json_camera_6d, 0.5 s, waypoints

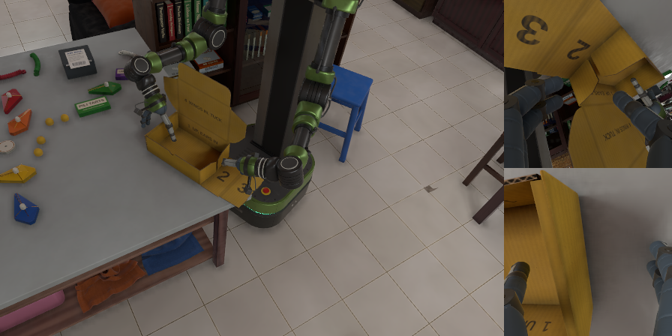R -344 -140 1490, -4 76 65, -80 -41 43, 126, tips 0 -75 145, 12 74 147, -12 74 146. L -56 -5 1318, -47 0 88, -85 -25 -46, 54, tips 0 36 145, 12 -35 147, -12 -35 146. Base. Camera 1886, 9 -63 -77
{"right": {"position": [-0.344, -0.140, 1.490], "rotation": [-0.598, 0.507, -0.621, -0.801, -0.415, 0.432], "gripper": 0.126, "thumb": [0.000, -0.075, 0.145], "index": [0.012, 0.074, 0.147], "middle": [-0.012, 0.074, 0.146]}, "left": {"position": [-0.056, -0.005, 1.318], "rotation": [-0.218, 0.969, -0.113, -0.853, -0.245, -0.460], "gripper": 0.054, "thumb": [0.000, 0.036, 0.145], "index": [0.012, -0.035, 0.147], "middle": [-0.012, -0.035, 0.146]}, "base": [0.000, 0.000, 0.000]}

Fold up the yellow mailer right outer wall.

{"right": {"position": [-0.350, -0.144, 1.501], "rotation": [-0.614, 0.575, -0.541, -0.784, -0.523, 0.334], "gripper": 0.126, "thumb": [0.000, -0.076, 0.146], "index": [0.012, 0.074, 0.147], "middle": [-0.012, 0.074, 0.147]}, "left": {"position": [-0.035, 0.022, 1.319], "rotation": [-0.487, 0.751, -0.445, -0.821, -0.568, -0.060], "gripper": 0.054, "thumb": [0.000, 0.037, 0.146], "index": [0.012, -0.035, 0.147], "middle": [-0.012, -0.035, 0.147]}, "base": [0.000, 0.000, 0.000]}
